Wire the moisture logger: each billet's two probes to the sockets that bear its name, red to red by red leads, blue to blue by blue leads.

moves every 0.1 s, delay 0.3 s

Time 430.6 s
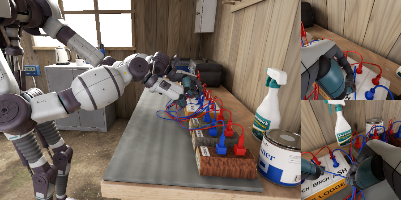C519 R535570437547577543568500426000t522548654i525562654m509556579e391559380 L557570457544578456429500429000t525453634i528434635m509445578e431548539

Lt500502500i500499500
Lt500504501i499497500
Lt500507501i499492500m500501504
Lt500508501i499491501m500501507
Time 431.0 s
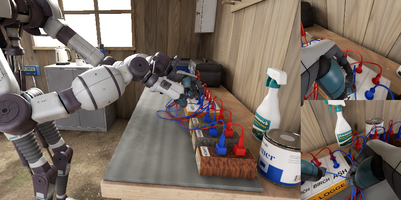C519 R535569437547577543568500426000t522548654i525562654m509556579e392558380 L557571457544579457429500429000t524454632i528432634m509445578e431547539

Lt500507501i499492501m500500507
Lt500501500i499495501m500500508
Lt500500499i499495500m500500507
R499504501 L500502502t500499500i499497500m500500508
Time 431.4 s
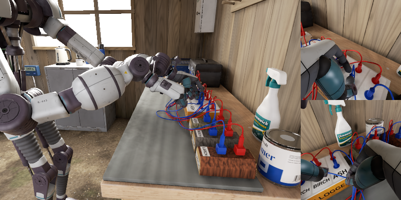C519 R535570437547577543568500426000t522548654i525562654m509556579e391558380 L557571456544579457429500429007t524462634i527423635m509446584e431547539

R495507505 L499500504i500499500m499498507
R492511508t504537483i507466482 L497496507i500502500m499499506
R494509507t503527488i505476488m500499503 L494489511i500503500m499498505
Rt501515495i502490496m500498509 L492483514m500497505
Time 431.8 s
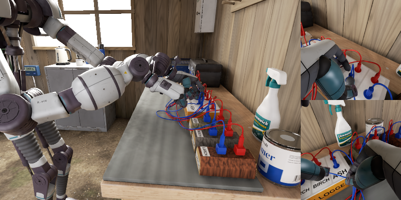C519 R534570437547577543568500426000t522548654i525562654m509556579e391559380 L557571456544579457429500429007t524461633i526420635m509447591e431547539

Rt499501499i499504500m500500510 L490480515499500500500i500502500
R499501499t500496499i499510500m500498510 L488481519499499499500m500500499e496503521
R496495496t499491499i498515500m500500507 L484481529498497497500e491506530
R494486494t500486499i498518499 L480481539497496496500t500502500i500498500m500501497e486510537
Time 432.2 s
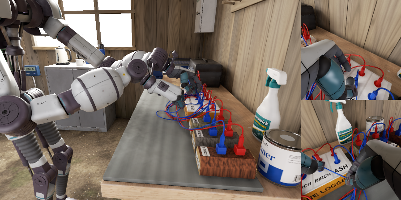C519 R533572439547577543568500427000t522549654i525564655m509554586e390560381 L554563461544578457430500429007t524461634i526422635m508445597e430548544

R496481497500502500500t500490500i499510500e504494494 L478484545497496496500t500506500i499494500m500501497e482512540
R502483500499504502500t500495500i499503500 L478488548497496497500t500506500i499493500e479512540
R513480501498505502500 L479490549497496497500m500500499e478510541
R521480500498507503500i500498501 L480491550497496497500e476508541
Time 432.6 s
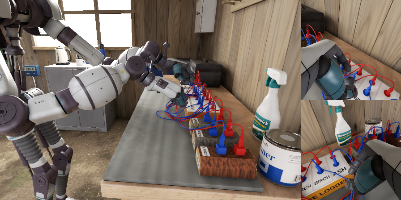C519 R531566437548577542566500425011t521536653i523581654m509554593e390559379 L544554479552574457434502425011t524464634i526420635m508446593e425552559

R526485500498509503500 L479496549497496497500e474508540
R529488501498510503500 L479495549497495496500e472507540
R530495501498509503500 L479497550497495496500e471505540
R529500501498508502500 L480497550497496496500e469503540
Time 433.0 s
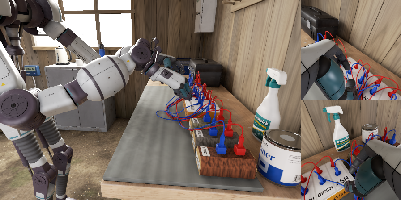C519 R539558437549579536559500419010t521536653i523580655m509554593e401554385 L537550497557569457438502421016t524467634i525416636m508446593e414556576

R521505502498505501500 L480499550497496496500e467502539
R512506503 L480500549496495496500e466501537
R504505501 L481503545496495496500e466500533
L483504540497495496500e468499528
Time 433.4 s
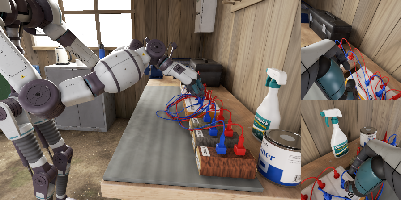C519 R551558438550582529550500413010t521536653i523579655m509554593e411549394 L527548521565563458445501417016t524467634i525416636m508446593e401557594

L488506528
L494509516499498499500
L499506506
hold
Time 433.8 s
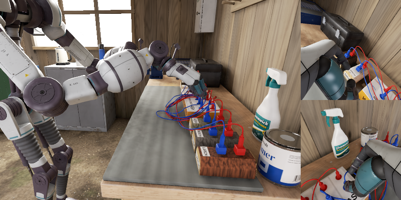C519 R552558438550582529550500413010t521536653i523579655m509554593e412549395 L521549536570558459449500414016t524467634i525416636m508446593e387557606

hold
R500501500
hold
hold
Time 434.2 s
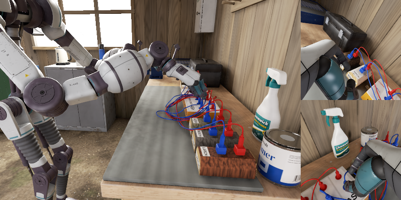C519 R552559438550582529550500413010t521536653i523579655m509554593e412549395 L521550537571557459450500413016t524467634i525416636m508446593e386557606

R501501500
R502503501
R502505502
R502506502
R503506501
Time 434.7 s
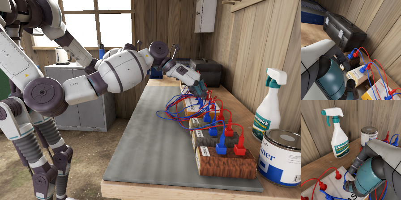C519 R552559438550582529550500413010t521536653i523579655m509554593e412549396 L520550537571557459450500413016t524467634i525416636m508446593e386557606

R503505501
R503505502
R502505502
R502505502
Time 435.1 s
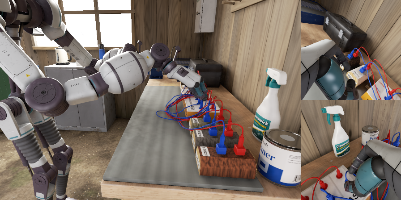C519 R553561438550582529550500413010t521536653i523579655m509554593e412549397 L520550537571557459450500413016t524467634i525416636m508446593e386557606

R503505502i500500499
R503505502
hold
Ri500501500
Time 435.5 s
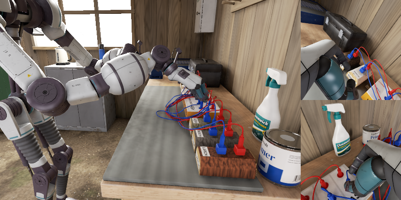C519 R554563439550582529550500413010t521536653i523579655m509554593e413550398 L520550537571558459450500413016t524467634i525416636m508446593e386557606

R500501500
R500501500500500501500
hold
Rt500499501i499503501
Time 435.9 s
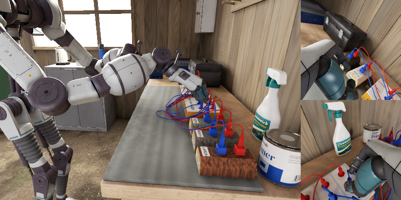C519 R555564440550582529550500413010t521536653i523579654m509554593e413550398 L520550537571557459450500413016t524467634i525416636m508446593e386557606

Rt500503501i500499501
Rt500504500i500497500
Rt500506500i500495500
Rt500506500i501495500
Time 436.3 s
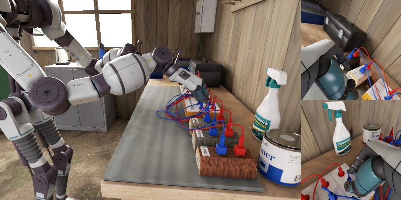C519 R555564440549582529550500413011t521536653i523580655m509554593e413549399 L520550537571558459450500413016t524467634i525416636m508446593e386557606

Rt500505500i500496500
Rt500505500i501495500
Rt500505500i501495500
Rt500505500i501495500
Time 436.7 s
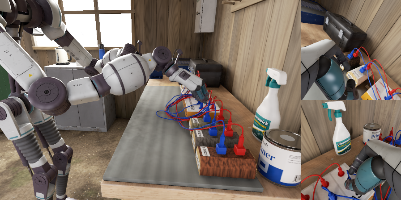C519 R555564440549582529550500413002t521542654i524575655m509554593e413549399 L520550537571558459450500413016t524467634i525416636m508446593e386557606

Rt500505500i501494500
Rt500500499i500494500
Rt501511497i501490497m500500499
Rt503526490i505475489m500500496
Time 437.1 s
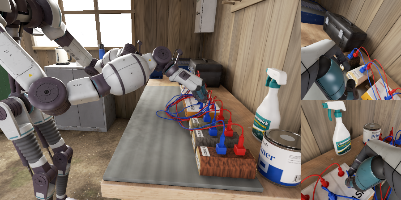C519 R555564440549582529550500413000t521547654i525570655m509554593e413549399 L520550537571557459450500413016t524467634i525416636m508446593e386557606

Rt505540482i508464480
Rt505540480i508462479m500500496
Rm500500496
Rt508530486i507468483m500500496 L500500500
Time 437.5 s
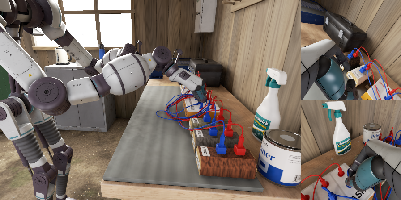C519 R555564440549582529550500413000t521549653i524567655m509554590e413549399 L520550537571558459450500413016t524467634i525416636m508446593e386557606

R502502502t508523490i505473486m500500496
R502504503t508518492i504477489m500500496
R502507503t508514495i503481492m500500496
R501510502t508510497i502485494m500500498
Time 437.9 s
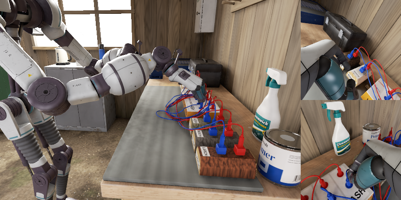C519 R555564439549582529550500413000t515558650i525564654m509555585e413549398 L520550537571557459450500413016t524467634i525416636m508446593e386557606

R501512502t507505499i500489496m500500501
R502514502t505500501i497494498m500500503
R502516502t505498501i498495498m500500504
R502518503m500500504
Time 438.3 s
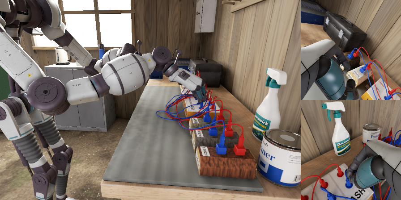C519 R554564439550582529550500413000t517558650i529565655m509555582e413550398 L520550537571557459450500413016t524467634i525416636m508446593e386557606

R503519503t505499501i500492497
R504519504t505500501i500491497
Rt505500501i501489497
Rt505501501i501488496
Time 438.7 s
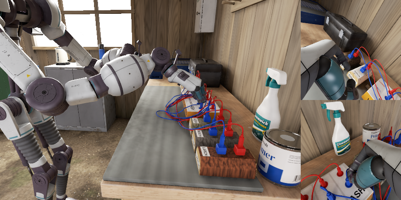C519 R554565439551581529550500413000t517559650i525568656m509555587e412550399 L519550537571557459450500413016t524467634i525416636m508446593e385557606

R505519502t505502500i501487495
Ri501486495m500500499
Rt505504500i501485495
Rt505504499i502484494
Rt506505499i503483494m500500499
R504517502t506506498i503482493
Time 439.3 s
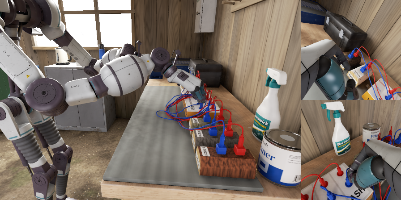C519 R554565439551581529550500413000t517559650i525568656m509555587e412551399 L519550537571557459450500413016t524467634i525416636m508446593e385558606

R505512502t506507498i502482493m500500499
R505506503m500500499
R504502503t506508498i502482493e504496500
R504499502t507507498i502483493
R503497502t507499500i501491496m500500502
R501496502t506493502i499498499m500500503
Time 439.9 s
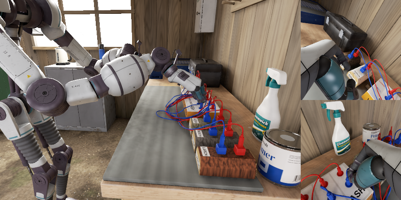C519 R554564439550582529550500413000t516559650i526567655m509555586e413550398 L520550537571558459450500413016t524467634i525416636m508446593e386558606

R498494501t506486503i498507500m500500507
R495492499t505482503i497512501
R492488496t506479502i497516500
R490486497t502490500i498514499
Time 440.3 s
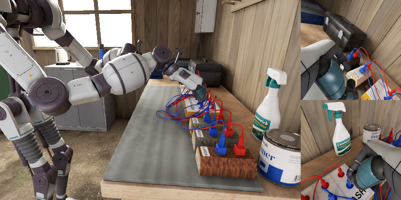C519 R555563439549582529550500413000t517555651i526566654m509555588e414549398 L521550537571557459450500413016t524467634i525416636m508446593e386557606

R490488505t500497500i499509499
R492491517i500499500
R496494529e507499513
R500497537e510498519
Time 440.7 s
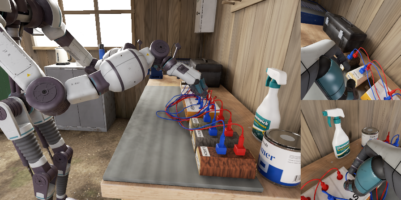C519 R551556439550582529550500413013t523535653i523583654m509555593e413549396 L520549537571557459450500413016t524467634i525416636m508446593e386557606

R502501539i500498500e510499524
R503503538i500499500e509499526
R505506536500500500500e509498525
R506508530
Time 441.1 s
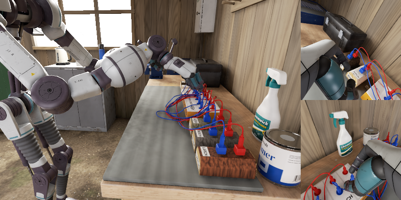C519 R550553451550582529550500413011t522537653i523580655m509555593e416548404 L520550537571557459450500413016t524467634i525416636m508446593e386557606

R505510520
R504507510
R502505504
hold
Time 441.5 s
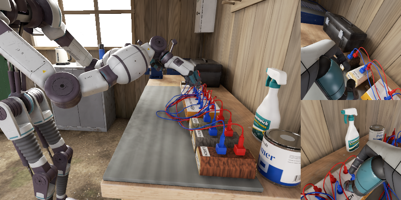C519 R552555466549582529550500413010t522537653i523580655m509555593e420548414 L520550537571557459450500413016t524467634i525416636m508446593e386557606

hold
hold
hold
hold
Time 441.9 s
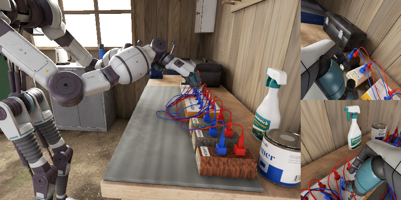C519 R553556468550582529550500413010t522537653i523580655m509555593e420548415 L520550537571557459450500413016t524467634i525416636m508446593e386557606

hold
R500502500
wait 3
R502505501
R505509503
R507512504
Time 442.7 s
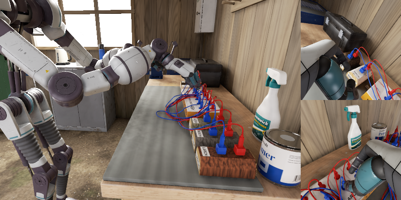C519 R553557468550582529550500413010t522537653i523580655m509555593e420548415 L520550537571557459450500413016t524467634i525416636m508446593e386557606

R508512504
R507511504
R505510504
R504508502
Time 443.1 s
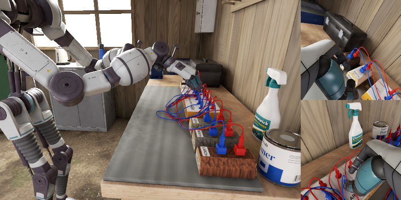C519 R556562469549582529550500413010t522537653i523580655m509555593e420548417 L520550537571557459450500413016t524467634i525416636m508446593e386557606

R503506502
R502504501
R501503501
hold
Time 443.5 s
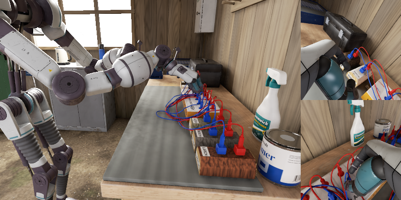C519 R558564470549582529550500413010t522537653i523580655m509555593e421548419 L520550537571557459450500413016t524467634i525416636m508446593e386557606

hold
Rt499502500i500499500
Rt500505500i501496500
hold
Rt500505500i500496500
Rt500505500i500496500
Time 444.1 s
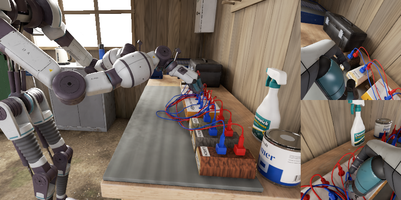C519 R558565471550582529550500413009t521537653i523579655m509555593e421548420 L520550537571557459450500413016t524467634i525416636m508446593e386557606

Ri500496500
Rt500505500i501496500
Rt500505500i501496500
Rt499500500i501496500
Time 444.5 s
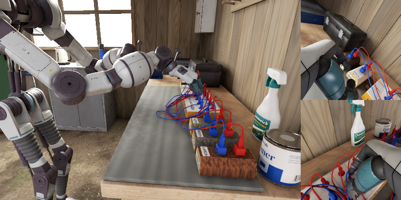C519 R558565471549582529550500413000t522544653i524574655m509555593e421548420 L520550537571557459450500413016t524467634i525416636m508446593e386557606

Ri500496500
Rt500508498i500494498m500499499
Rm500499498
Ri501495498m500500497
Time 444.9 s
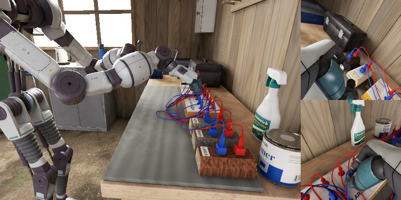C519 R558565471550582529550500413000t522545654i525571655m509555593e421548420 L520550537571557459450500413016t524467634i525416636m508446593e386557606

hold
Rt500508497m500500498
Ri501493498
Rt500510497i501492498m500500498
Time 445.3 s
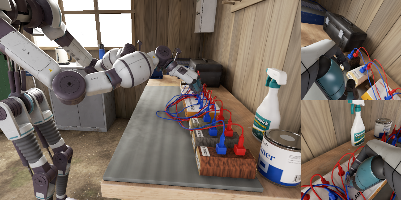C519 R558565471549582529550500413000t522547654i524570655m509555590e421548420 L520550537571557459450500413016t524467634i525416636m508446593e386557606

Rt501510497i502491497
R501503500t501511497i502490497
R501506500t501512496i502489496m500500498
R501508499t501513496m500500497
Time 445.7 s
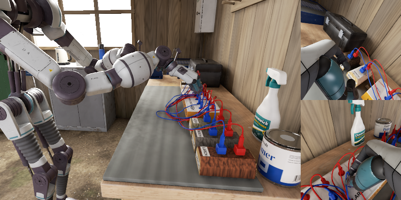C519 R558565471549582529550500413000t522548653i525570655m509555588e421548420 L520550537571557459450500413016t524467634i525416636m508446593e386557606

R501510498t501514495i502488495m500500497
R500511498e499501497
R500513499t500510497i501492497
R501515499t499506499i500495499m500500501
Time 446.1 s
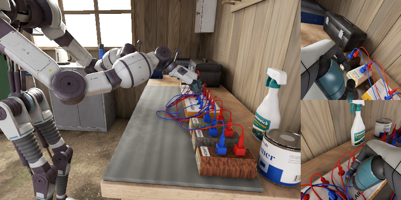C519 R558566471550582529550500413000t523548653i525569655m509555585e420548420 L520550537571557459450500413016t524467634i525416636m508446593e386557606

R501517500m500500503
hold
R503517500t498506498m500500503
hold
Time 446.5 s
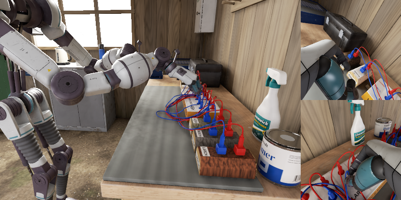C519 R557566471551581529550500413000t524548654i525570655m509555586e420548419 L519550537571557459450500413016t524467634i525416636m508446593e385557606

R503517499
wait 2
R503512500
R503508500
R503505500
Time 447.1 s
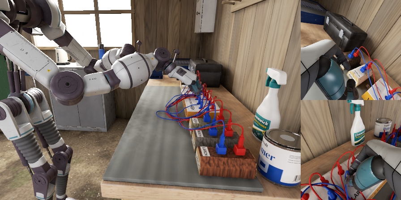C519 R557566471551581529550500413000t524548653i525570655m509555588e420548419 L519551537571558459450500413016t524467634i525416636m508446593e385557606

R503503500
R502502499t498503499i500497499m500500501
R501501499t499500499i500499499m500500503
R500499499t499494500i499504500m500500504
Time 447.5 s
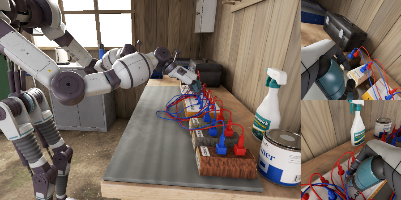C519 R558566471550582529550500413000t523548653i525570655m509555588e420548419 L520550537571558459450500413016t524467634i525416636m508446593e386558606

R498496498t499490500i499508500
R494489496t499488500i498511500
R490485494t500493500i499507500 L499502500
R484482491t500498500i500503500e495502485
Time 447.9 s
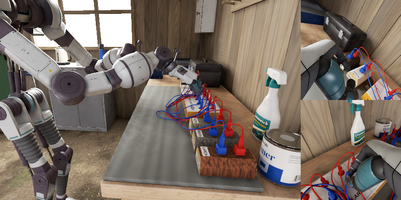C519 R557564470550582529550500413001t522543653i524573655m509554592e421548419 L521550537571557459450500413016t524467634i525416636m508446593e386557606

R479482487501501499500t501500500e492505480
R473483481501501498500t500497500i500503500
R467485476502501497500t500493500i499507500
R464486473502502496500t500492500i499508500
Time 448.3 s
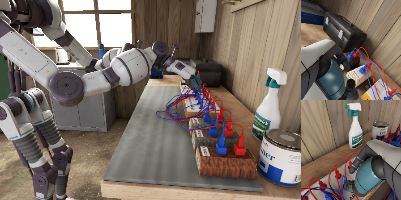C519 R552557467550582529550500413011t521536653i523580655m509555593e418549413 L520550537571557459450500413016t524467634i525416636m508446593e386557607

R463488472503502496500t500494500e472514469
R463491472503502497500e471513468
R463493472502502496500e469513470
R462496472502502496500e466514471
